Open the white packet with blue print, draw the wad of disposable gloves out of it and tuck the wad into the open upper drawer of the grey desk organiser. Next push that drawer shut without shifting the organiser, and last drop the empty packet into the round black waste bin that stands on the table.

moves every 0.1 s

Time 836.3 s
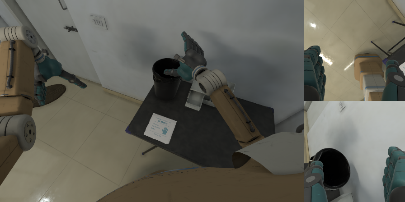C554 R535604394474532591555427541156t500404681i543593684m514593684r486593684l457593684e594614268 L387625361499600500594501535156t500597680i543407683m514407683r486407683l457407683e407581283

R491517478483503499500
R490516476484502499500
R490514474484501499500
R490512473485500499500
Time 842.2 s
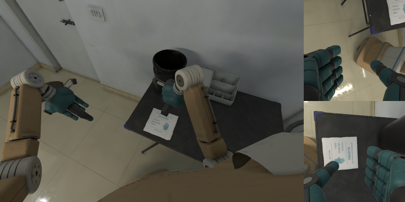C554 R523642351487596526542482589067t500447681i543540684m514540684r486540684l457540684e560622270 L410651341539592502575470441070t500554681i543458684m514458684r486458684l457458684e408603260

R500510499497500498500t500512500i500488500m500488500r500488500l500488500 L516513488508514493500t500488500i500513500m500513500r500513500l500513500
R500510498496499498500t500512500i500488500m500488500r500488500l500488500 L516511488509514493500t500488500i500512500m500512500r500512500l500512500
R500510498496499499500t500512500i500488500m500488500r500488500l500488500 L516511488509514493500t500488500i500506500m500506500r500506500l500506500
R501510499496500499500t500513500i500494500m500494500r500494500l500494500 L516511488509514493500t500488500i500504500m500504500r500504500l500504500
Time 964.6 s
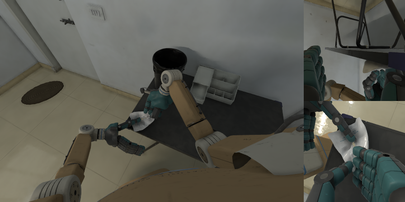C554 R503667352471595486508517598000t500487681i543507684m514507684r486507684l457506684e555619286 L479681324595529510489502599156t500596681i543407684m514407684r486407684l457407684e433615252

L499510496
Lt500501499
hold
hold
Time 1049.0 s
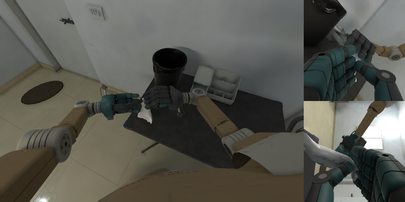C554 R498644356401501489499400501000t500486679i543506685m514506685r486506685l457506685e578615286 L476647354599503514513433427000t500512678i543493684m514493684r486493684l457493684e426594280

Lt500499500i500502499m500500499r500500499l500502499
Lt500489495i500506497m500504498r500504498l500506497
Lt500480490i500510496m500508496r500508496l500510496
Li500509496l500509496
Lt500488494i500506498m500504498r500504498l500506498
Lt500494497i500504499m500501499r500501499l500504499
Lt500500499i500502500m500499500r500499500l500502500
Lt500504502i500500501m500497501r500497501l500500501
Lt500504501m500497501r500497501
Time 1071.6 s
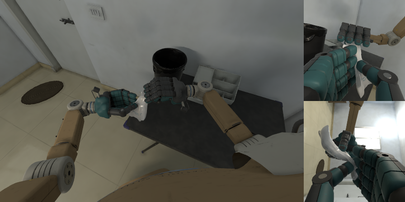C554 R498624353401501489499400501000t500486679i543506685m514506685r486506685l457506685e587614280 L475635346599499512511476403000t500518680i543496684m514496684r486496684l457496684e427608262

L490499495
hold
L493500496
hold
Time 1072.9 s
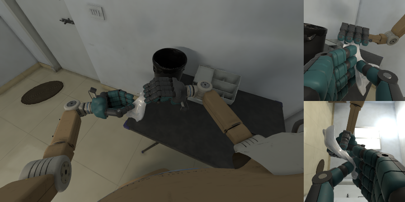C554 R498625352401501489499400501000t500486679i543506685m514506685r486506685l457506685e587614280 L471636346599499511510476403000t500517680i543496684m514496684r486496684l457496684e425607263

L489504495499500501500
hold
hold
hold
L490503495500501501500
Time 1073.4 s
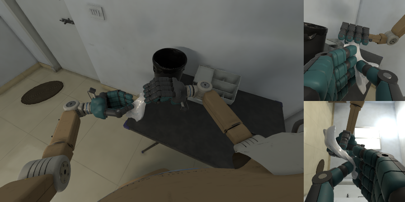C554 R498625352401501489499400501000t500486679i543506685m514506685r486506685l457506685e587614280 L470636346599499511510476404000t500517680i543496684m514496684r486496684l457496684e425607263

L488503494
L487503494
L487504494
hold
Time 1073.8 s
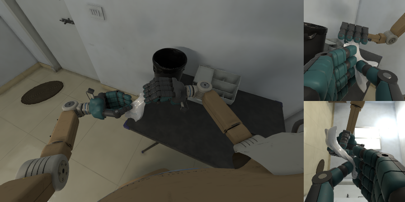C554 R498625352401501489499400501000t500486679i543506685m514506685r486506685l457506685e587614280 L468637345599499510510476403000t500517680i543495684m514495684r486495684l457496684e423606264

L490503495
hold
hold
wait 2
L490503495
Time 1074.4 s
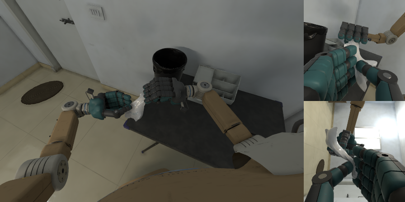C554 R498625352401501489499400501000t500486679i543506685m514506685r486506685l457506685e587614280 L468637345599499510510476403000t500517680i543495684m514495684r486495684l457496684e423606264

L488503494
L486504493
L486504493
hold
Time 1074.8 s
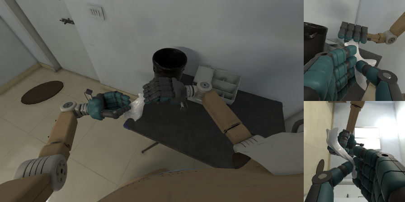C554 R498625352401501490499400500000t500486679i543506685m514506685r486506685l457506685e587614280 L467637344599499510510476403000t500516680i543495684m514495684r486495684l457495684e422606263

L489503495
L490503495
hold
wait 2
L489503494
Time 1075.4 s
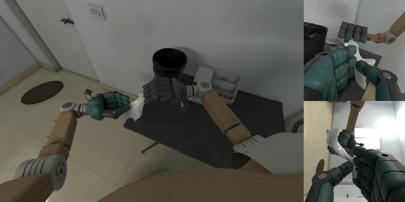C554 R498625352401501490499400501000t500486679i543506685m514506685r486506685l457506685e587614280 L466637344599499510510476403000t500516680i543495684m514495684r486495684l457495684e422606263

L486504494
L485505493
L485504493
L486504493
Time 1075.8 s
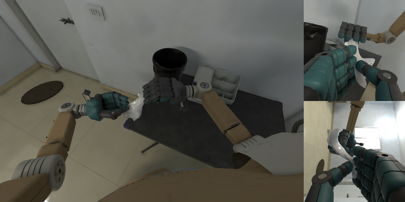C554 R497625352401501490499400500000t500485679i543506685m514506685r486506685l457506685e586614280 L464637344599499510510476403000t500516680i543495684m514495684r486495684l457495684e421606263

hold
hold
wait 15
L492504495499500502500
L493504496498499503500
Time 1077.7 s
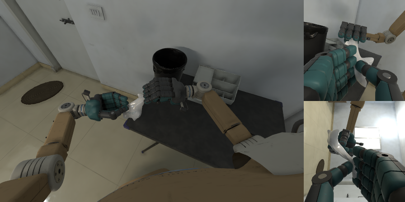C554 R497625352401501490499400501000t500485679i543506685m514506685r486506685l457506685e587614280 L464638344599499510510476403000t500516680i543495684m514495684r486495684l457495684e421606263

hold
L492503495
hold
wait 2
L494503496
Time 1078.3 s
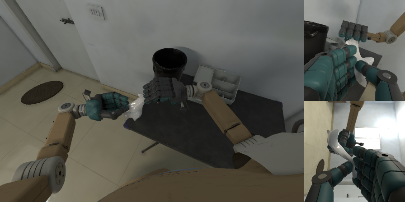C554 R498625352401501490499400501000t500485679i543506685m514506685r486506685l457506685e587614280 L465638344599500511511475404000t500516680i543495684m514495684r486495684l457495684e421607262

L496502497
L498502497
L498501497
L497501497
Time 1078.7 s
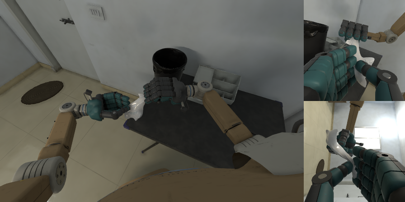C554 R498625352401501490499400501000t500485679i543506685m514506685r486506685l457506685e587614280 L466638344599501511511475404000t500516680i543495684m514495684r486495684l457495684e422607262

hold
hold
L498499498
L500499499
L502498499501501500500
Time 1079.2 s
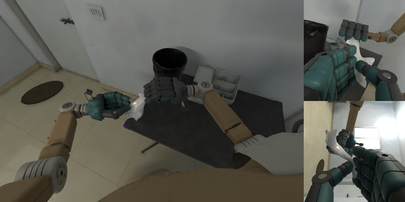C554 R498624353401501490499400501000t500485679i543506685m514506685r486506685l457506685e587614280 L466638344599501511511475404000t500516680i543495684m514495684r486495684l457495684e422607262

L503497499
L504497500
L504497500
L503496499
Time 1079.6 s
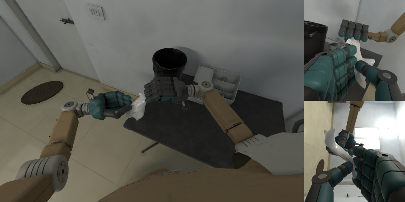C554 R499624353401501489499400501000t500485679i543506685m514506685r486506685l457506685e588614280 L468638345599501511510476404000t500516679i543495684m514495684r486495684l457495684e423607263

hold
L500498498
hold
hold
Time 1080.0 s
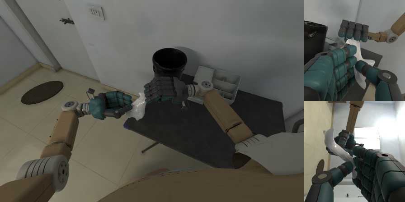C554 R499624353401501489499400501000t500485679i543506685m514506685r486506685l457506685e588614280 L469637345599501510510476404000t500516679i543495684m514495684r486495684l457495684e423607263

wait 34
Lt500482491i500506495m500506495r500506495l500506495
Lt500498497i500493498m500492498r500493498l500492498
Lt500510500i500488498m500488498r500488498l500488498
Lt500514502i500486500m500485500r500485500l500486500
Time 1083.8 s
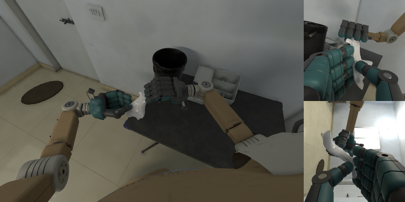C554 R499624353401501489499400501000t500485679i543506685m514506685r486506685l457506685e588614280 L469637345599501510510476404005t500517678i543487683m514487683r486487683l457487683e423607263

Lt500515503i500487501m500485501r500484501l500487501
Lt500508502m500491501r500491501
hold
Lt500501500
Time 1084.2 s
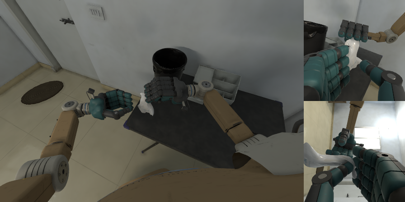C554 R499624353401501489499400501000t500485679i543506685m514506685r486506685l457506685e588614280 L469637345599501510510476404025t500527680i543476684m514476684r486476684l457476684e423607263

hold
hold
hold
hold
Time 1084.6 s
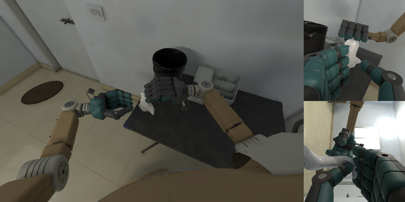C554 R499624353401501489499400501000t500485679i543506685m514506685r486506685l457506685e588614280 L469637345599501510510476404026t500527680i543476684m514476684r486476684l457476684e423607263

hold
L499498498
hold
Lt500502500i500498500m500498500r500498500l500498500
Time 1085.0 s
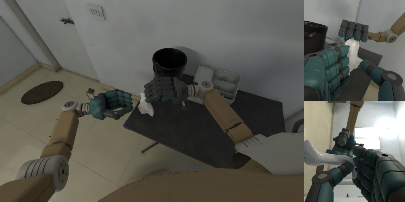C554 R499624353401501489499400501000t500485679i543506685m514506685r486506685l457506685e588614280 L468637345599501510510476404026t500527680i543476684m514476684r486476684l457476684e423607263

L498497498t500507500i500493500m500493500r500493500l500493500
L496497498
L492497497
L488496497
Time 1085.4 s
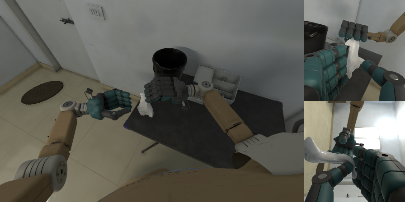C554 R499624353401501489499400501000t500485679i543506685m514506685r486506685l457506685e588614280 L466637345599501510510476404038t500533680i543469684m514469684r486469684l457469684e422606263

L489496497
L492496498498500500500
L496496499496500499500
L497495499495500499500
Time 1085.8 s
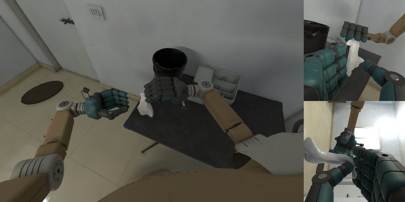C554 R499624353401501489499400501000t500485679i543506685m514506685r486506685l457506685e588614280 L463636345599501511510472405039t500534680i543469684m514469684r486469684l457469684e420606263

L498494500493500499500
L499494500491500499500
L500494501488500499500
L501493501486500499500
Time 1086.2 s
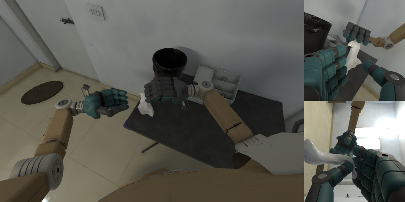C554 R499624353401501489499400501000t500485679i543506685m514506685r486506685l457506685e588614280 L463634346599501511510457410039t500534680i543469684m514469684r486469684l457469684e420605264

L503492502485500498500
L504492503483500498500
L504492504482500498500
L505492503482500498500
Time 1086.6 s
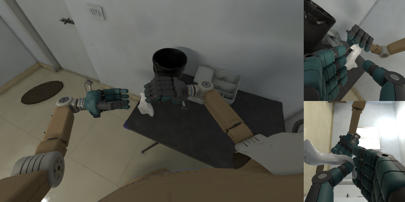C554 R499624353401501489499400501000t500485679i543506685m514506685r486506685l457506685e588614280 L464632348599501510508435425039t500534680i543469684m514469684r486469684l457469684e420605265

L505492503483500498500
L504492503485499498500
L503493502486499499500
L504494501486500499500
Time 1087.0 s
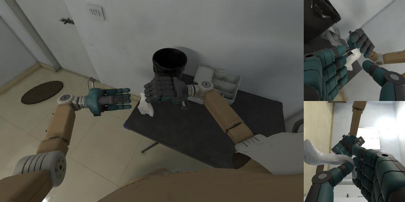C554 R499624353401501489499400501000t500485679i543506685m514506685r486506685l457506685e588614280 L466630350599501511507419442039t500534680i543469684m514469684r486469684l457469684e422605266

L504493502486500498500
L504493503486500498500
L504493502486500498500
L504493502486500498500
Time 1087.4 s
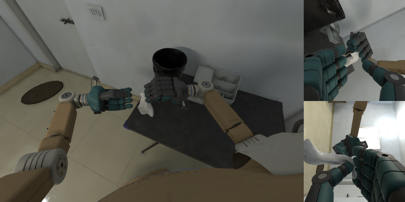C554 R499624353401501489499400501000t500485679i543506685m514506685r486506685l457506685e588614280 L468627352599501510505408461039t500534680i543469684m514469684r486469684l457469684e422604267

L502495500491500499500
hold
hold
hold
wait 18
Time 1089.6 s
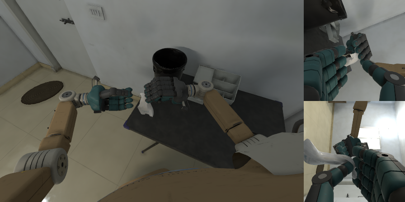C554 R499624353401501489499400501000t500485679i543506685m514506685r486506685l457506685e588614280 L469627352599501510504406466039t500534680i543469684m514469684r486469684l457469684e423604267

R499499498507500501500 L500496497508500501500t500499500i500501500m500501500r500501500l500501500
R499499499515500501500 L501495497516500502500t500497499i500502499m500502499r500502499l500502499
R500499499518500502500 L501495496518500502500t500498500i500502500m500502500r500502500l500502500
R500499499517500502500 L501495496518500501500t500497500
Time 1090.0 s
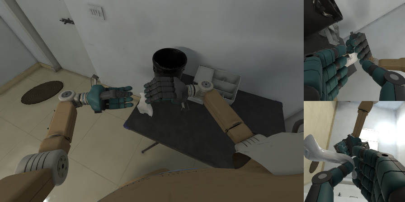C554 R499624353401501489501401483000t500485679i543506685m514506685r486506685l457506685e588614280 L469626351599501510506414450037t500533680i543470683m514470683r486470683l457470683e423605266

R499500498517500502500 L501495496519500501500t500495499i500502500m500502500r500502500l500502500
R499500498517500502500 L501495496519500502500t500500501i500501500m500501500r500501500l500501500
R500500498517500501500 L501495496518500502500t500501500i500499500m500499500r500499500l500499500
R500500499517500501500 L501496495518500502500i500499500m500499500r500499500l500499500
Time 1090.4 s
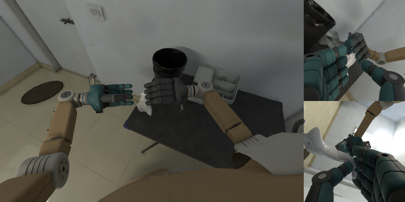C554 R499625353401501489504409459000t500485679i543506685m514506685r486506685l457506685e588614280 L470625350599501511509431428034t500531680i543471684m514471684r486471684l457471684e424606265

R499499499517500502500 L501496496518500502500
R499499499517500502500 L500495496518500501500
R499500499517500502500 L500495496518500501500
R500500498517500502500 L501496496517500502500
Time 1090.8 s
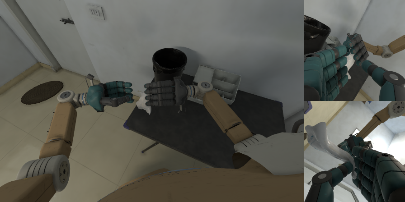C554 R499626353401501489506423437000t500485679i543506685m514506685r486506685l457506685e587614280 L470623349599501511510454412036t500532680i543470684m514470684r486470684l457470684e424607263

R500500498517500501500 L501497497510500501500
R500500499517500501500
R499499499517500502500
R499499499516500502500 L499498498500501500500
